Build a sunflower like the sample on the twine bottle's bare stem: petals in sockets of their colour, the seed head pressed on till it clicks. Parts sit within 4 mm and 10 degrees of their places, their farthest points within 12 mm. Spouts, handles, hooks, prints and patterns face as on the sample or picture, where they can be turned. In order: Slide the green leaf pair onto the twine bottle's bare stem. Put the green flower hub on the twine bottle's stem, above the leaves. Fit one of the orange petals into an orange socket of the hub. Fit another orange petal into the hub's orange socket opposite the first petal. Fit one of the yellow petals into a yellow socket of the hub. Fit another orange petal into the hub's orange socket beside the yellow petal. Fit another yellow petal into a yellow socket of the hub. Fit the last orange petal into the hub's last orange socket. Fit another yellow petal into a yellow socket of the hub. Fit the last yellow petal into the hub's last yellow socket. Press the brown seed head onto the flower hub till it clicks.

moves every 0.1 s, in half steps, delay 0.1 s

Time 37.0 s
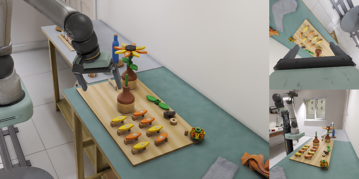C531 R481631458525595519404522518110e395557500

hold
B500495500
B500482500
B500467500
B500459500
B500462500
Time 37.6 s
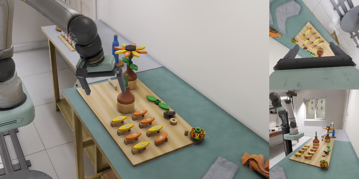C531 R486631450525595518404522518110e398557494

B500474500
hold
hold
hold
hold
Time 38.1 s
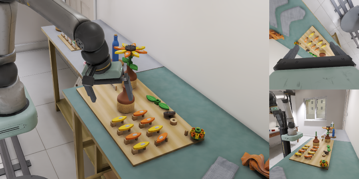C531 R490631442525595519404522518110e404557484

hold
hold
hold
R505502512499494501460
R508504525497484503460
R512504532496474501460
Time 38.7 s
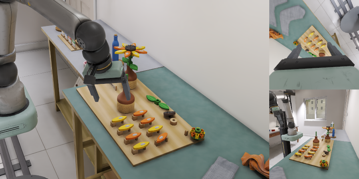C531 R491631444524595519403521514077e404557484

R513504536494466502474
R515506538493464504500
R515508538491464502500
R513508536493462501500
R515506538493462501500
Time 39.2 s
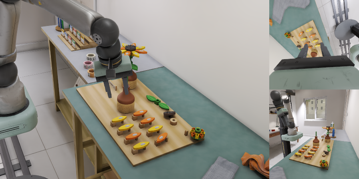C531 R495633454516597519404519481044e407558485

R515508535493462501500
R515508538492462499500
R515508535492464499500
R515508535492464499500
R515510535493462498500
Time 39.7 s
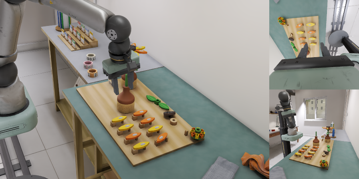C531 R499635464509598516417516447044e411559486

R515510535492462497500
R516510536492464497500
R516510536492464497500
R516512534495464497500
R516512534493464495500
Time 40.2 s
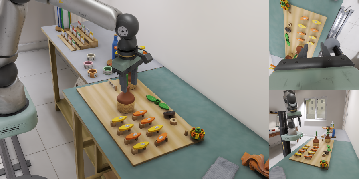C531 R503638474507599511441513420044e413559488

R516512534493462495500
R515510535493462495500
R516512534495464494500e506504498
R516514536495464494500
R515514535495464494500
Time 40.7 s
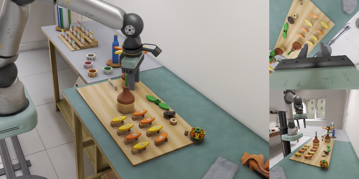C531 R508641483508599508474509404044e416560489

R518514535496464493500
R518514535496464493500
R516514534496464493500
R516514536498464491500
R515516535498464491500
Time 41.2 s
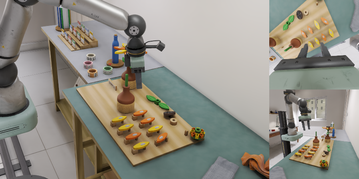C531 R513645493512599507509506401044e418561490

R515518535499464493500
R516516534499464493500
R518516535501464492500
R516516536501464492500
R515518535501464492500
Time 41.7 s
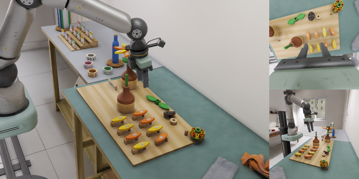C531 R517650503517598511543503410044e421563489

R515518535501464492500
R515518535502468493500
R516520534502476493500
R516520534502486496500
R514520533500494500500
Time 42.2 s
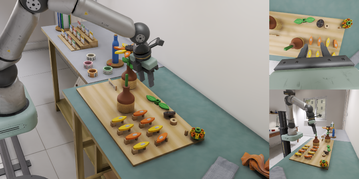C531 R521655512519597517567500425044e426566488

R514520531
R512522532
R514522533e521514503
R515522532
R515522529
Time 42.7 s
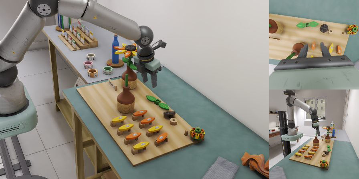C531 R525661521519597517568500426044e432570489

R512522532
R514522531
R514524531
R514524531
R512524529
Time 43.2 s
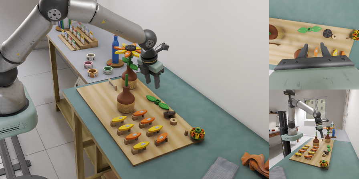C531 R529667530519597517568500426044e439574493

R512526529
R512524529
R512524529
R512526529
R514528528
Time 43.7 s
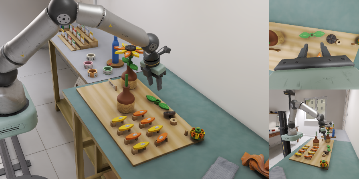C531 R533674538519597517568500426044e445579497

R513528526
R510532523
R509534519
R508534512
R506530510
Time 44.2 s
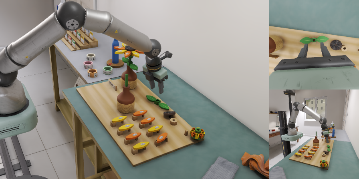C531 R536683544519597517568500426044e450585501

R502522506
R501512501
hold
hold
hold
R503514503
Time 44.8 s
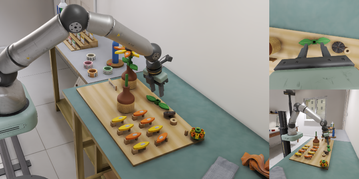C531 R537687545519597517568500426044e453587502

R505528503
R507542505
R507544505
R505538503
R503524500
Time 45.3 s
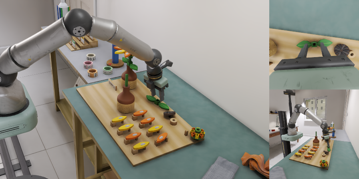C531 R538695546519597517568500426044e456592503

R500510500
hold
hold
R500500500501500499460
R500500500501500499460
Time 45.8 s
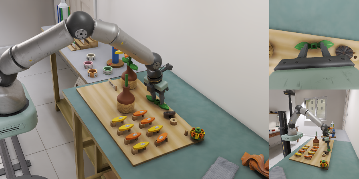C531 R538698546519597518568500426044e457594504

R500500500500500500465
hold
hold
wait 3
R500488500
R500474500
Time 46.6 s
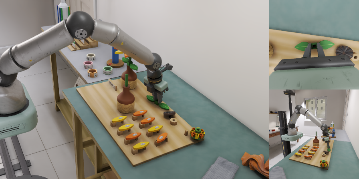C531 R538698546519597518568500426020e457594504

R493452498
R488436495
R475418490
R464406486
R454402484
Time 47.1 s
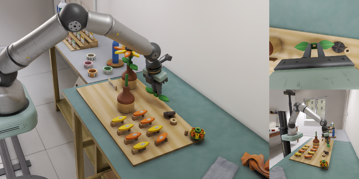C531 R535684545519596518568500426020e451585502

R449406481499502501500
R445408480500508500500e427438487
R440412478500516500500e420440491
R434420473501522501500
R428430473501526501500
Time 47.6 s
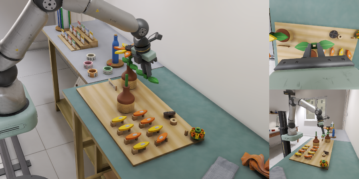C531 R521658540521596516563499422020e431567499

R421444468500528500500
R423464470500528500500
R446496478500522500500
R475522490500514500500
R493526495
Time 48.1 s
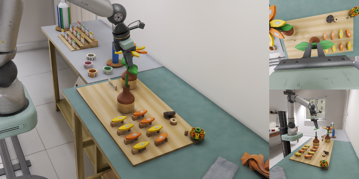C531 R502646532525596511542500409020e407555502

R497512500
R501504501
hold
hold
R500500500
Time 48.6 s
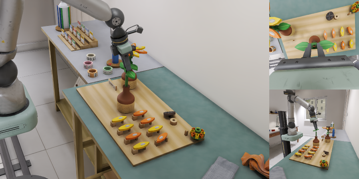C531 R501649532525596511540500408020e407555502

R500502500
R499508501
R499514501
R499518501500502503500
R499520499
R501524499
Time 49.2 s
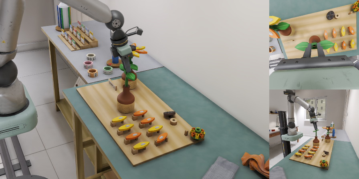C531 R500652532525596511539500408020e408556502

R500528500
R500534500
R500540500
R500544500
R500542500
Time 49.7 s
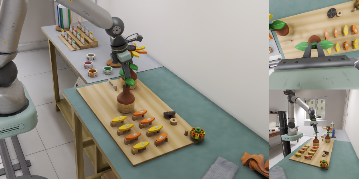C531 R500659532524596511539500408020e412557502

R500536500
R500530500
R500524500
R500520500
hold
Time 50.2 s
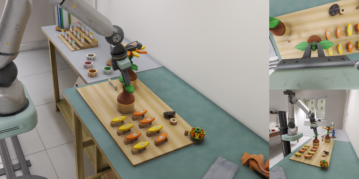C531 R500667532524596510539500408020e416559502

hold
R500506500
R500502500500500500512
R500500500
hold
hold
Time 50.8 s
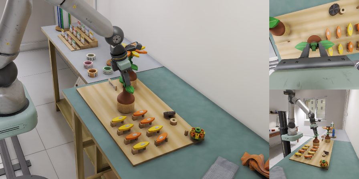C531 R500667532524596511539500408032e416559502

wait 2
R499488499
R496472498
R492448497
R496434493500500500540
R529448482500502500540
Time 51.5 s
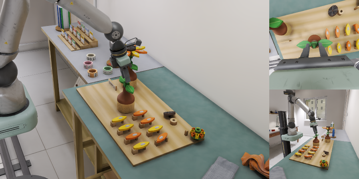C531 R500661532525596511539500408032e412557502

R568474472502506496524
R593498463503514492500
R597510459504520489500e561530478
R599518458504520486500
R596522452505522485500
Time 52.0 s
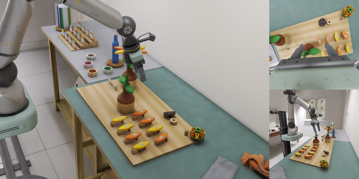C531 R517655524530595510530500405076e420561499

R592526450504524483500
R591532449502524485500
R588534449502522485500
R586538443501522483500
R582542441501522483500
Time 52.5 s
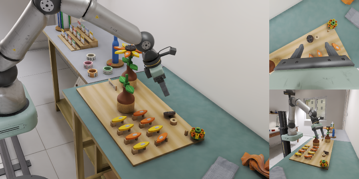C531 R543662510544590505510500400076e435571496

R577546440498522483500
R572550436498524483500
R566552439500524484500
R562554443498522483500
R553554451497520484500
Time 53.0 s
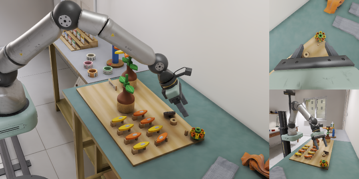C531 R563675493557582493488500401076e450585497

R537546470498516489500
R522536486499510493500
R510522496499504496500
R504512499
hold
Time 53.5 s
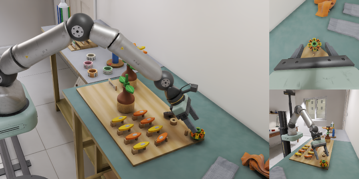C531 R572686485562577485476500403076e458595502

hold
R500500500
hold
R500502500
R503510500
R507520499
R511528498
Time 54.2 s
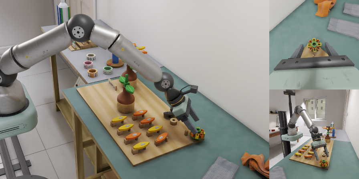C531 R573688485563577485476500403076e459596502

R513530497
R510524496
R506516498
R504506499
hold
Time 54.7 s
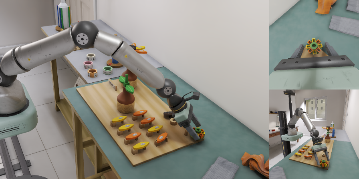C531 R575694484562577485476500403076e462602502

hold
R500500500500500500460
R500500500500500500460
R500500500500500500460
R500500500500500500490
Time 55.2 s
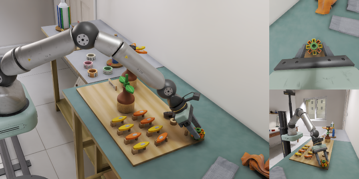C531 R576694484563577485476500403057e462602501

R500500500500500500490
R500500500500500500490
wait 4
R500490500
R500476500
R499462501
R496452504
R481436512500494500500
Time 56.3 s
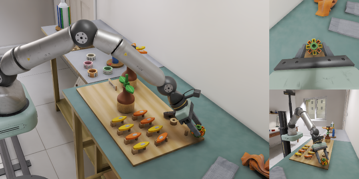C531 R575690484562577485476500403057e461600501

R463424522500488500500
R445422535500482500500
R432430547500480500500
R423436549500480500500
R420438552501478501500
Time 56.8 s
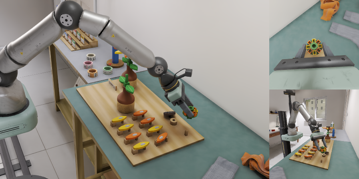C531 R564671492564576492488500401057e447581499

R419444553500478503500
R416448553499478501500
R413452556500478500500
R411456557501478501500
R413462558501480501500
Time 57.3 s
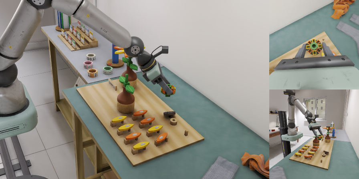C531 R541655507565576505508500400057e426564496

R410466558501480501500
R407470558501478501500e423470488
R406474559500478500500e423474491
R410480558500478500500e425478502
R417486554501480501500e431482516
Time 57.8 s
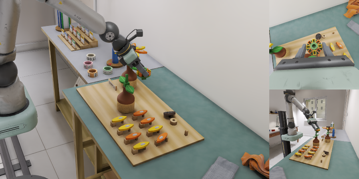C531 R516646523562576518528500404057e404555495

R438496542503484500500
R460506527503490500500
R482508513501494501500
R494508505
hold
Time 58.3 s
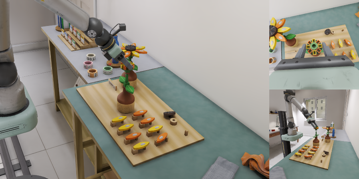C531 R501645532559576526539500408057e392552498

hold
hold
R500506500
R500512500
R501516501
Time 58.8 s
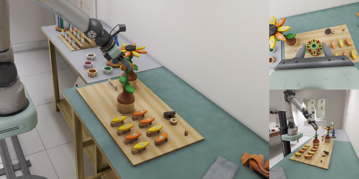C531 R501647532559577526540500408057e393552497

R500516500
R500518500
R501520499
R500524500
R499530499
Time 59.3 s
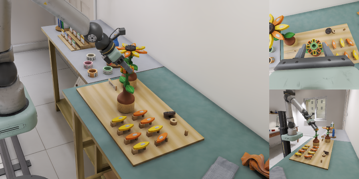C531 R501650533560576526540500408057e396553496

R499532499500500503500
R500534500
hold
R499528499
hold
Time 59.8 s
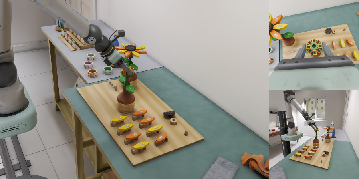C531 R501651533561575526539500408057e397553495

hold
R500530500
R500534500
R500536500
R500534500
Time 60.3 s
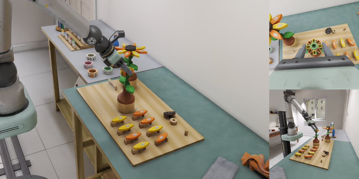C531 R501652532561575526539500408057e398553495

hold
hold
R500514500
R500504500498500504513
R500502500
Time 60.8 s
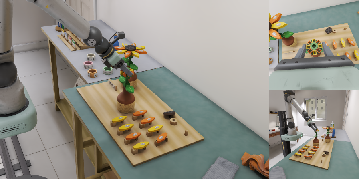C531 R501653532561575526539500408057e398554495

hold
hold
hold
hold
R495488497
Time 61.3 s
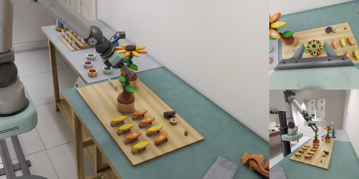C531 R501653533559576525539500408070e398553496

R493476495
R507470502500500503500
R528474510500498506471
R543486515496498511500
R550498514493498517500e563516493
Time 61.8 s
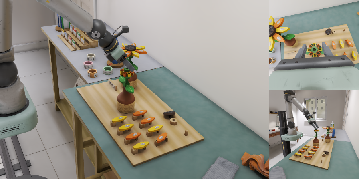C531 R504647533557578525540501408042e396553497

R554506516490498519500
R562512512487498525500
R567520513484496530500
R568534504484496533500
R557546492484496533500
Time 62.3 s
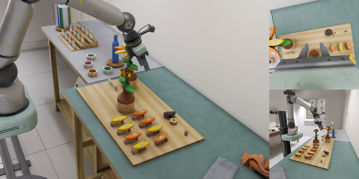C531 R521651537536592517543500410041e419561495

R538560480484496530500
R519568467484496530500
R498568459482496532500
R484568455482496532500
R472566453484496530500
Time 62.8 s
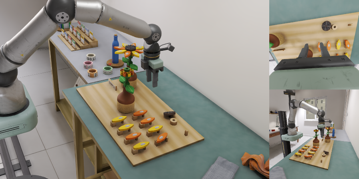C531 R527668529505600502546500411041e443577497

R468566451482496532500
R467564457482496532500
R470560466484496527500
R477548477489498518500
R488534489494498511500
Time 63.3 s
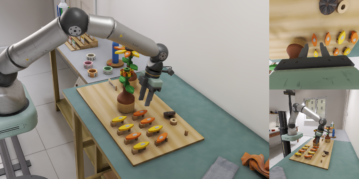C531 R519685518478597487549500413041e453589498

R496520496
R499510499
hold
R500502500
hold
